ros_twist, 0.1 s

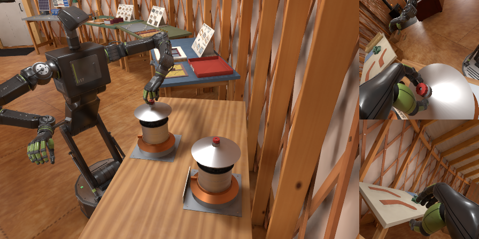R 496 -428 292, 71 -27 -65, 49 -48 73, 42, tips 15 18 124, 21 75 125, 4 75 125, -12 75 122, -28 77 109. L 467 157 316, 0 0 -100, 6 100 0, 38, tips 15 -20 124, 24 -73 125, 6 -74 125, -10 -40 66, -22 -39 60. Base. Camera 1429 -598 943, -60 60 -53, 72 69 -4

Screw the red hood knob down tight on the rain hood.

right_twist: {linear: {x: 0.000, y: 0.000, z: 0.000}, angular: {x: 0.00, y: 0.00, z: 0.00}}
right_gripper: {position: 0.042}
right_thumb: {thumb_x: 0.000, thumb_y: 0.000, thumb_z: 0.000}
right_index: {index_x: 0.000, index_y: 0.000, index_z: 0.000}
right_middle: {middle_x: 0.000, middle_y: 0.000, middle_z: 0.000}
right_ring: {ring_x: 0.000, ring_y: 0.000, ring_z: 0.000}
right_little: {little_x: 0.000, little_y: 0.000, little_z: 0.000}
left_twist: {linear: {x: -0.001, y: 0.003, z: 0.008}, angular: {x: -0.07, y: 0.01, z: 1.63}}
left_gripper: {position: 0.038}
left_thumb: {thumb_x: 0.000, thumb_y: 0.000, thumb_z: 0.000}
left_index: {index_x: 0.000, index_y: 0.000, index_z: 0.000}
left_middle: {middle_x: 0.000, middle_y: 0.000, middle_z: 0.000}
left_ring: {ring_x: 0.000, ring_y: 0.000, ring_z: 0.000}
left_little: {little_x: 0.000, little_y: 0.000, little_z: 0.000}
cmd_vel: {linear: {x: 0.000, y: 0.000}, angular: {z: 0.00}}
